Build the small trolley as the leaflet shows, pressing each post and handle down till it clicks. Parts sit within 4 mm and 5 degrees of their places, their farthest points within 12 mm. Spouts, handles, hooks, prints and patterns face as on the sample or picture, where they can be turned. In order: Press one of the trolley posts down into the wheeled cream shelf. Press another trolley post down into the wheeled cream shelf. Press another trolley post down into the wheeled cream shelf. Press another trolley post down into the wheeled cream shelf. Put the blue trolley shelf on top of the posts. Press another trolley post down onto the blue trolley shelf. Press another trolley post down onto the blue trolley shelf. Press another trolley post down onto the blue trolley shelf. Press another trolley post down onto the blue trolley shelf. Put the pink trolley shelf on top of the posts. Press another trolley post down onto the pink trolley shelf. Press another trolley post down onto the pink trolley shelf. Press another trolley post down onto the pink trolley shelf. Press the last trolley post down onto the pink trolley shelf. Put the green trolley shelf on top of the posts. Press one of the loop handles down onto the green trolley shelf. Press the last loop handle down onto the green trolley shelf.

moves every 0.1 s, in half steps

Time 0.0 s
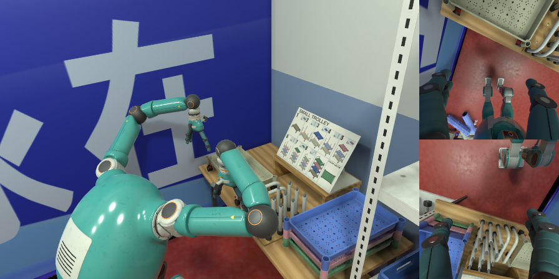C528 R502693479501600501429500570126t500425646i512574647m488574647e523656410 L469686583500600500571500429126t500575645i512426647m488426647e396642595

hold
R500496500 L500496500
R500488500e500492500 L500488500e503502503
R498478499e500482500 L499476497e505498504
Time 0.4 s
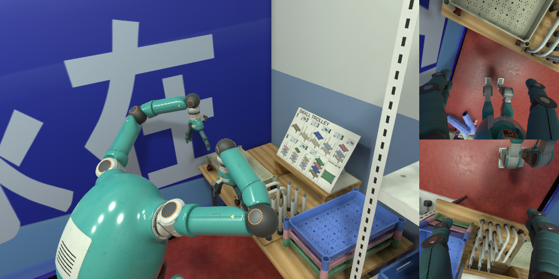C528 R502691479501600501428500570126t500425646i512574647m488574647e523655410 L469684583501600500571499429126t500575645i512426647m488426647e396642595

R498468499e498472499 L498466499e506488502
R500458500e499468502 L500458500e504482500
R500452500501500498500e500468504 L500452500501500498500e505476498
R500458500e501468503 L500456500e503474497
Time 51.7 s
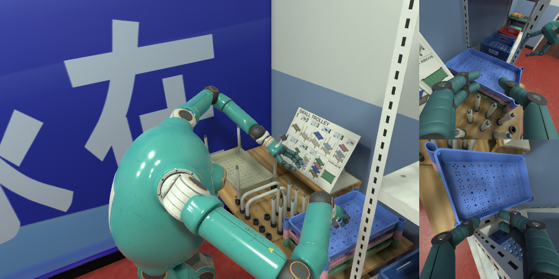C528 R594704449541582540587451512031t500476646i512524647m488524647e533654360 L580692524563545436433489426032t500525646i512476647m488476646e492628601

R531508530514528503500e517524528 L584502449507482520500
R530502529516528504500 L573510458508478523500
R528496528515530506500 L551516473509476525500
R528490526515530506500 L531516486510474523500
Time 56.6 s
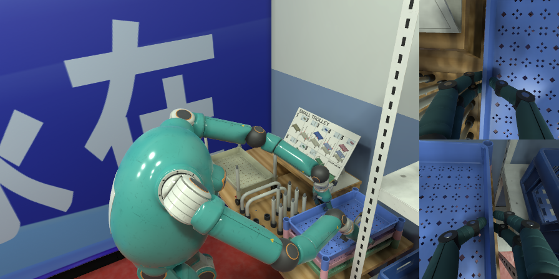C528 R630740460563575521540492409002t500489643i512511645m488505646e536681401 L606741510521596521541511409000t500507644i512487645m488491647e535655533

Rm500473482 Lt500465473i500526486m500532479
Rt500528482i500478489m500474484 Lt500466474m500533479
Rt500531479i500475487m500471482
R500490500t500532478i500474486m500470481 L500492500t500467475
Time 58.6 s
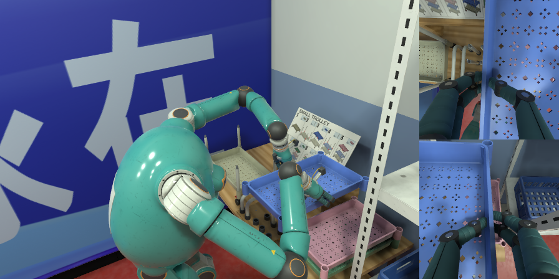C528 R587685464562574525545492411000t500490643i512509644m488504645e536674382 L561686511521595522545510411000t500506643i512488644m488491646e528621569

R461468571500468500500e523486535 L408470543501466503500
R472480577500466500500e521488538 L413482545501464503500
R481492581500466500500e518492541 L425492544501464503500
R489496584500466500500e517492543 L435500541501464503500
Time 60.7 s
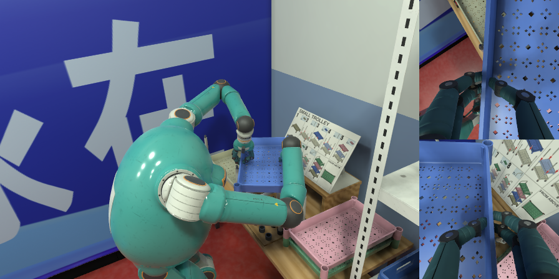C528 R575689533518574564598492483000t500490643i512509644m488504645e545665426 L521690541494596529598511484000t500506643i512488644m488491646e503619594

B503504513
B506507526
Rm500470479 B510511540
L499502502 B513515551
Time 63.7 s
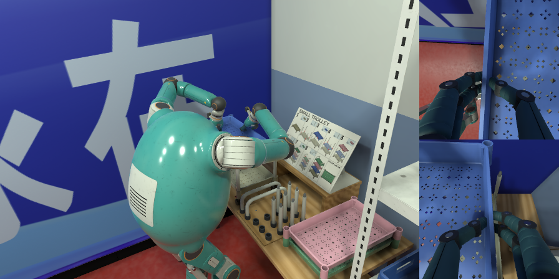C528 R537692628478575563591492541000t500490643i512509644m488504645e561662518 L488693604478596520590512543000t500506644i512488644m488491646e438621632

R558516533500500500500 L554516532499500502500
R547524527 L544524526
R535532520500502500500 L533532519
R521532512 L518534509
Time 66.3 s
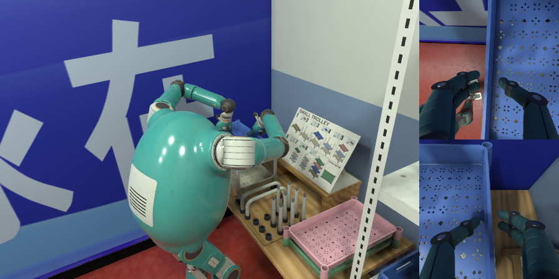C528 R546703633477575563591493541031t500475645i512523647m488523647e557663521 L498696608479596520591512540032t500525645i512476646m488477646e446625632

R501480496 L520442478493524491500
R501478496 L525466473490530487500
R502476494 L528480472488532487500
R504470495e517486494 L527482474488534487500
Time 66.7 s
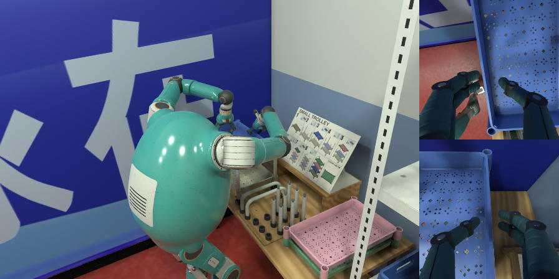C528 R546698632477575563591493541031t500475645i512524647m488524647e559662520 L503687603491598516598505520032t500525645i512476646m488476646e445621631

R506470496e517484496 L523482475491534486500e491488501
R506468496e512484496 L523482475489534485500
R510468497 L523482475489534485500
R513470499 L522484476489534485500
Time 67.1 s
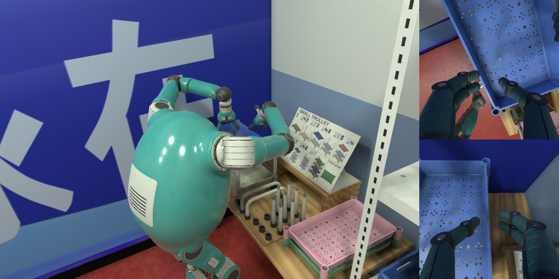C528 R548691631477575563591493541031t500475645i512524647m488524647e561658520 L509683597505599509600495495032t500525645i512476646m488476646e443619631

R518476503 L522484476491534484500
R521476506 L520484478491534484500
R521478506501502503500 L518484477489534483500
R519482505501504503500 L517486479489532483500
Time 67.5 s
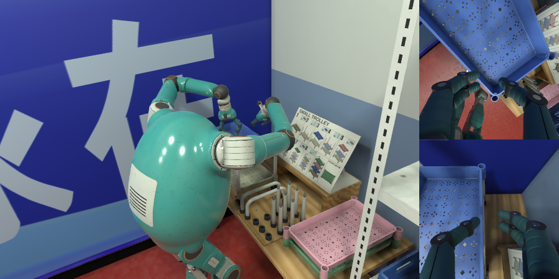C528 R552686632477574563591494541031t500475645i512524647m488524647e562655521 L513679592518598499594482471032t500525645i512476646m488476646e439619632

R515484506500504500500 L516486481492532482500
R513488505500506500500 L514486482493532480500
R509494504501506503500 L509488482491532479500
R506496502501506503500 L508488484493532480500
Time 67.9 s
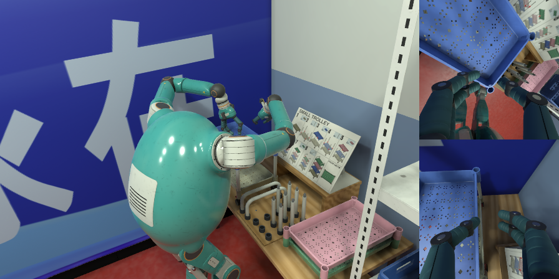C528 R555684633479574564593494537031t500475645i512524647m488524647e563653521 L517676587531594488581467451032t500525645i512476646m488476646e434620632

L504492489494526483500
R500500500500502500500 L501494492495520485500
R500502500500502500500 L500496494497516486500
R500502500502504501500 L500496494496514488500
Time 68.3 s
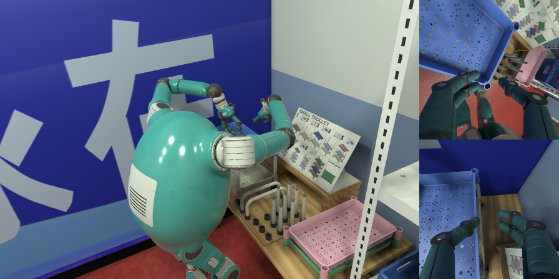C528 R555684633480574565593495535031t500475645i512524647m488524647e563653521 L517674585539590479567457440032t500525645i512476646m488476646e428621632

L500498496497510492500
R500500500
L500500500500500500500
hold
B499499499
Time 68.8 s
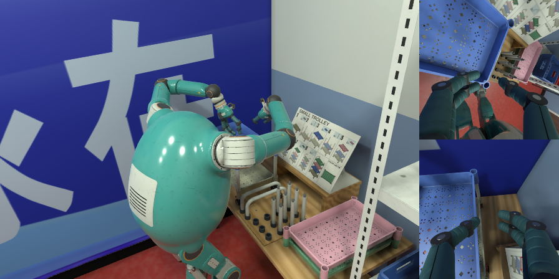C528 R555684633480573565594495534031t500475645i512524647m488524647e563654521 L517674585541588476563454438032t500525645i512476646m488476646e427621632

B495496492
B486489478
B477481462
B468475450
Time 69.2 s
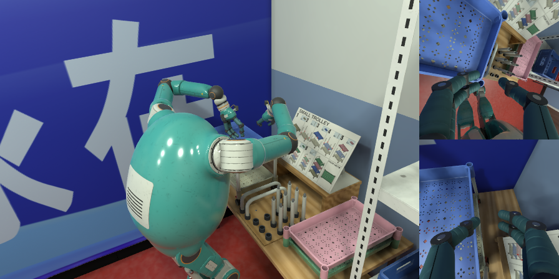C528 R562684621484573566596495528031t500475645i512524647m488524647e563654508 L521674575539588474559454434032t500525645i512476646m488476646e434621627

B463471443
B461470440
B463472442
B468476449
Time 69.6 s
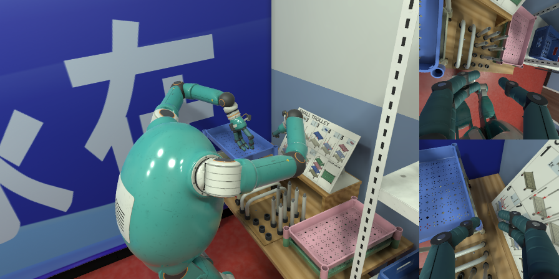C528 R577684581496573568599495511031t500475645i512524647m488524647e559654470 L529674543534588468547454425032t500525645i512476646m488476646e452621610

B475481460
B484487475
B494495490
hold
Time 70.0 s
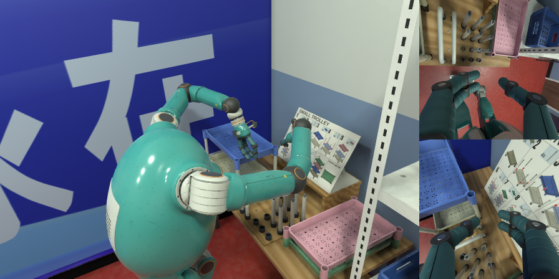C528 R582683561502573569600495503031t500475645i512524647m488524647e554654453 L531674527532588465541454421032t500525645i512476646m488476646e460621601

hold
hold
hold
hold
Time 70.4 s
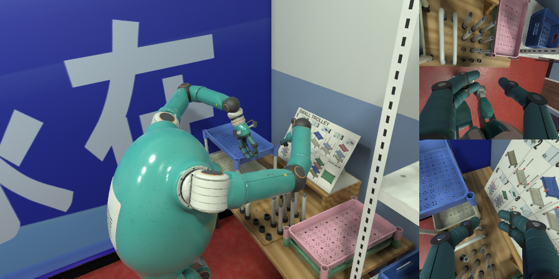C528 R582684563502573568600495503031t500475645i512524647m488524647e555654454 L531674528532588465541454421032t500525645i512476646m488476646e460621602

hold
hold
hold
L500502500500502500500t500501500i500499500m500499500
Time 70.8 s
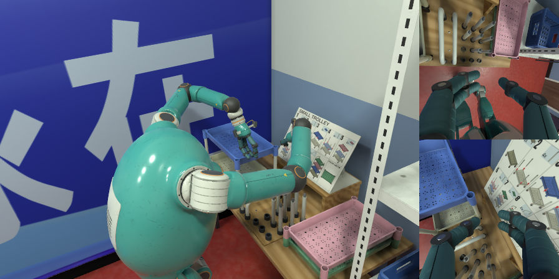C528 R582684563502573568600495503031t500475645i512524647m488524647e555654454 L531674528532588465541454421032t500525645i512476646m488476646e460621601

L497518503500508494500m500498500
L495534507500516489500
L492542510499522487500
L492544510498524484500
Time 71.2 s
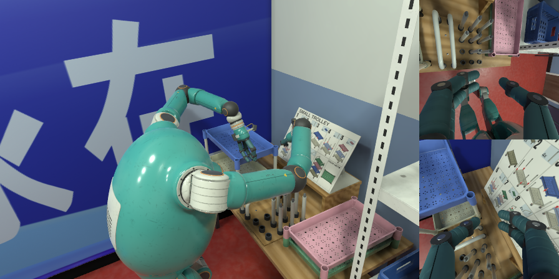C528 R582684562502573568600495503031t500475645i512524647m488524647e555654454 L530680530533586462529452417034t500526646i512475646m488475646e456624602

L491552507498524482500
L491560507500528478500
L491564505499528476500
L492564503498528473500
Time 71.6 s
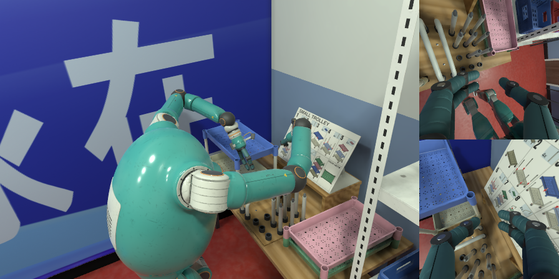C528 R582684562502573568600495503031t500475645i512524647m488524647e555654454 L529692531538580454505448414034t500526646i512475646m488475646e449630604

L491564501498526471500
L493564497498524471500
L495564491497522469500e486536499
L496564488496520466500
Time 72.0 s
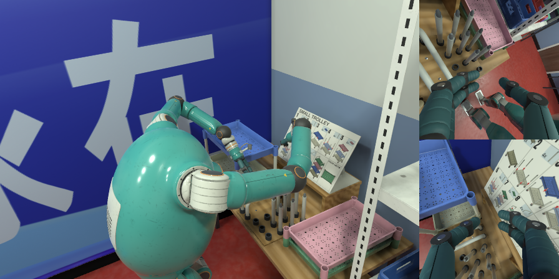C528 R582684562502573568600495503031t500475645i512524647m488524647e555654454 L527706530545570445478449417034t500526646i512475646m488475646e444638604

L496560483497516464500
L496556477498512463500
L500554472498508463500
L503552471498504463500
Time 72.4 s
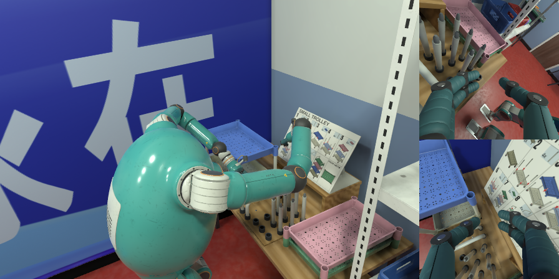C528 R582684562502573568600495503031t500475645i512524647m488524647e555654453 L527718525556555439457456421034t500526646i512475646m488475646e442650602

L510550476500502461500
L516546481505498461500
L524542488510492463500
L529538496515488467500
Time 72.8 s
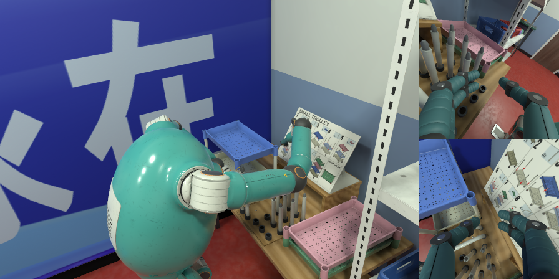C528 R582684562502573568600495503031t500475645i512524647m488524647e555654453 L530727520570539441448472419034t500526646i512475646m488475646e435670594

L536530508521484474500
L540524513523480479500
L541528516522480483500
L542532512518482488500
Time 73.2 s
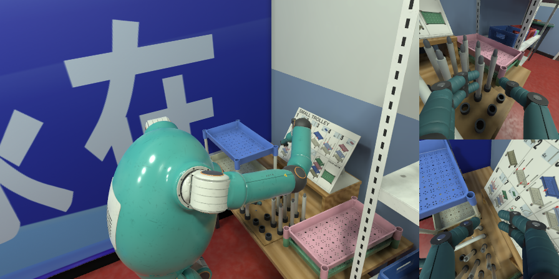C528 R582684562502573568600495503031t500475645i512524647m488524647e555654453 L538734523583535456456494411034t500526646i512475646m488475646e424691577

L537532504512488492500
L525530497
L514516497
hold
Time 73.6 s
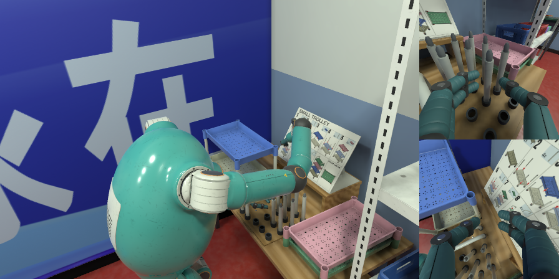C528 R582684562502573568600495503031t500475645i512524647m488524647e555654453 L544739524586534463460500408034t500526646i512475646m488475646e426697569

hold
hold
hold
L513502494
L523502490
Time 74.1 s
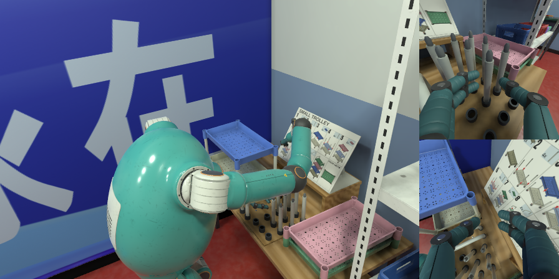C528 R582684562502573568600495503031t500475645i512524647m488524647e555654454 L545740523586534463460500408034t500526646i512475646m488475646e427698569

L528502489502500501500
L524502492t500496500i500504500m500504500
L517500494t500488500i500512500m500512500
hold
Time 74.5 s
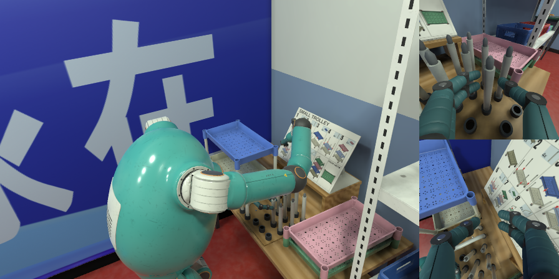C528 R582684562502573568600495503031t500475645i512524647m488524647e555654454 L550740521586534463460500408026t500522646i512479647m488479647e432700566

Lt500497499i500502499m500502499
L500500500t500493497i500505498m500505498
Lt500489495i500508497m500507497
Lt500488496i500509498m500509498
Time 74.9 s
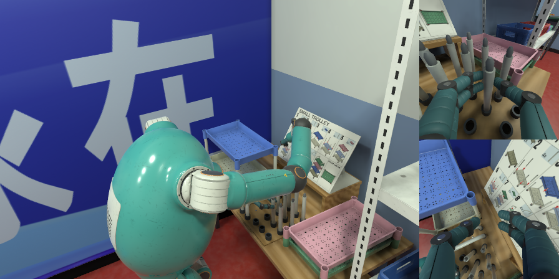C528 R582684562502573568600495503031t500475645i512524647m488524647e555654454 L550740521586534463460500408013t500515644i512485646m488484646e432700566

Lt500490497
Li500509497
hold
Lm500508497
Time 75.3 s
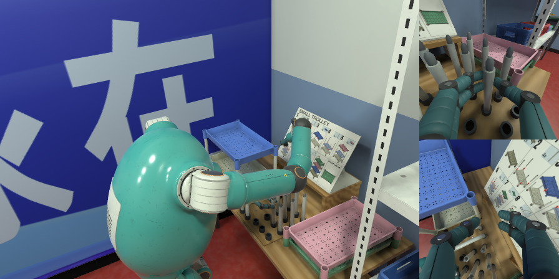C528 R582684562502573568600495503031t500475645i512524647m488524647e555654454 L550740521586534463460500408013t500515645i512485646m488484646e432700566

L500496500
L500480500
L500462500
L499440502
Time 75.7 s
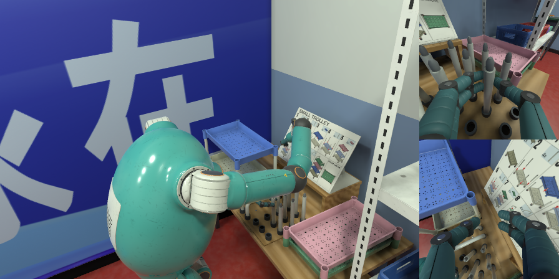C528 R582684562502573568600495503031t500475645i512524647m488524647e555654453 L550736521586535463460500408013t500515645i512485646m488485646e431700566

L498424506
L497412518500498500500e485496500
L498406533502496501500e486492508
L495402545503494499500e490486520
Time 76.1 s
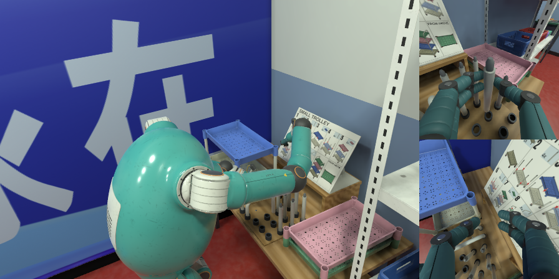C528 R582683562502573568600495503031t500475645i512524647m488524647e555654454 L550718525587535465462501408013t500515645i512485646m488485646e428699566

L494404554503492499500e493480529
L493406557503490499500e496476533
L494404558503490499500
L494408560503490499500
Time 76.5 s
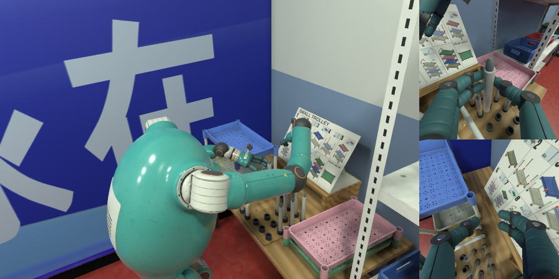C528 R582684562502573568600495503031t500475645i512524647m488524647e555654454 L549697537589535471468503405013t500515645i512485646m488485646e427694574

L493410566503490499500
L492414570503488499500
L493416572503488499500
L492420574503486499500
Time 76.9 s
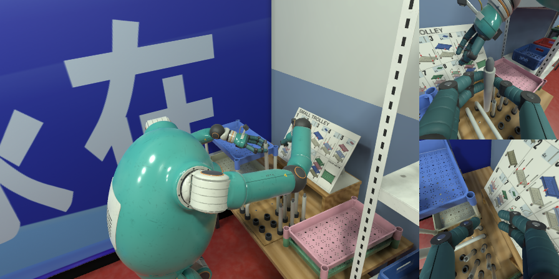C528 R582684562502573568600495503031t500475645i512524647m488524647e555654454 L547678553591535479476505403013t500515645i512485646m488485646e427685583

L491424578503484499500
L489430584503484499500
L488438590503482499500
L488448596503480499500
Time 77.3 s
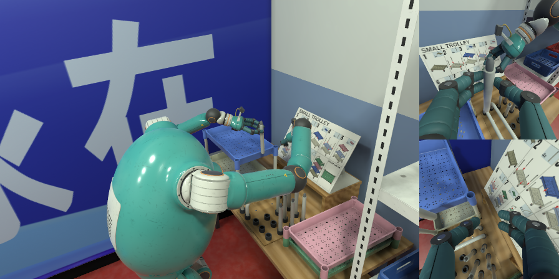C528 R582684562502573568600495503031t500475645i512524647m488524647e555654453 L545663571593535491488507401013t500515645i512485646m488485646e425675590

L487458600503480499500
L486468602501478498500
L484478606501476498500e484490502
L485490608501476498500e488498497
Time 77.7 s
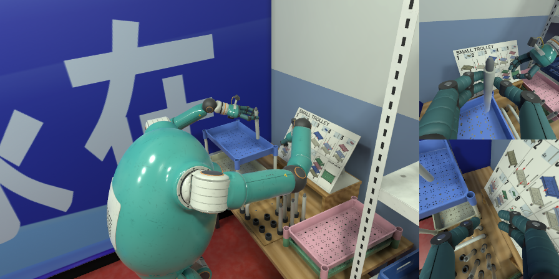C528 R582684562502573568600495503031t500475645i512524647m488524647e555654453 L542656593594534506504507400013t500515645i512485646m488485646e421669593

L485502608501474498500
L484510607501474498500
L484516607501474498500
L484516607501474498500
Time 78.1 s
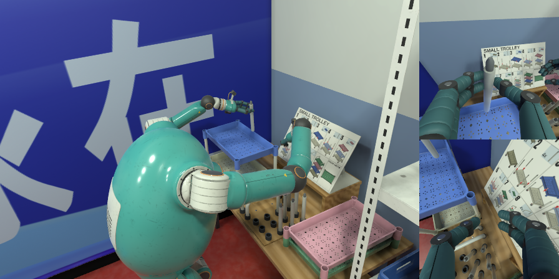C528 R582684562502573568600495503031t500475645i512524647m488524647e555654454 L538657617591533523522508403013t500515645i512485646m488485646e419669592

L481516609500472500500
L481512609498472499500
L482510607498472499500
L479506608499472497500e523504502
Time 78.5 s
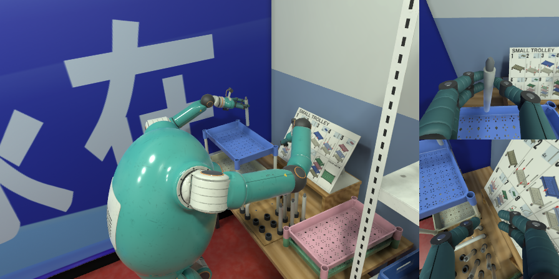C528 R582684562502573568600495503031t500475645i512524647m488524647e555654454 L534660641585533541541507409013t500515645i512485646m488485646e420670592

L479502608497472497500e528502505
L477496607494472498500e531496510
L476492605494470498500e534488513
L476492594494472498500e532488511
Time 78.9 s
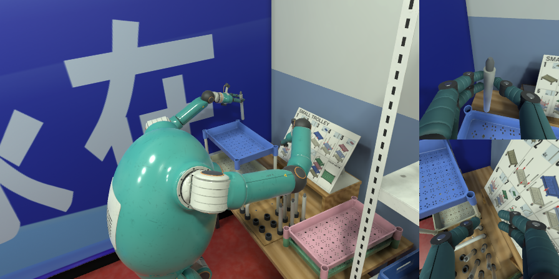C528 R582684562502573568600495503031t500475645i512524647m488524647e555654453 L529660664576533556559503419013t500515645i512485646m488485646e427669594

L479498580494476498500
L486516552496484499500
L493524523498492499500
L498518506500496500500
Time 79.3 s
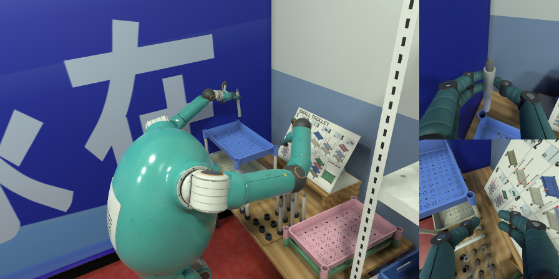C528 R582684562502573568600495503031t500475645i512524647m488524647e555654454 L526663676569534564568500427013t500515645i512485646m488485646e431668595

hold
hold
hold
L497504503499500502500
